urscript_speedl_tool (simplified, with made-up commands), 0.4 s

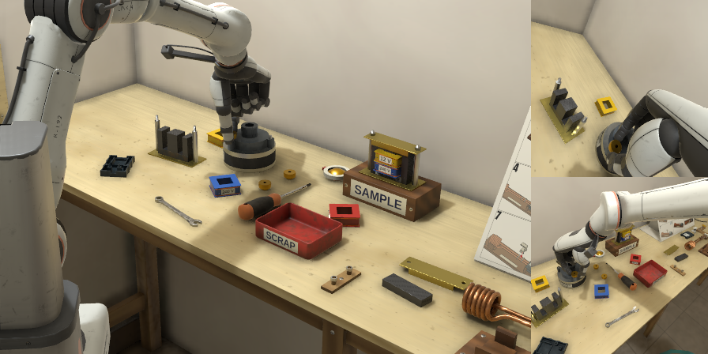R -68 712 1705, 1 100 1, 19 -1 98, 10, tips 21 44 176, 22 89 178, 9 62 105, -14 57 94, -30 56 85. Base. Camera 799, 0 43 90, 100 -1 0

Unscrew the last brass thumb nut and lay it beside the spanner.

speedl(in_tool([-0.002, 0.001, 0.001, 0.01, 0.01, -0.72]), a=5)
rq_move(255)
set_thumb([0.003, 0.017, -0.005])
set_index([0.002, -0.015, -0.006])
set_middle([0.000, 0.000, -0.011])
set_ring([0.000, 0.000, -0.010])
set_little([0.001, -0.001, -0.009])
set_base([0.000, 0.000, 0.000])
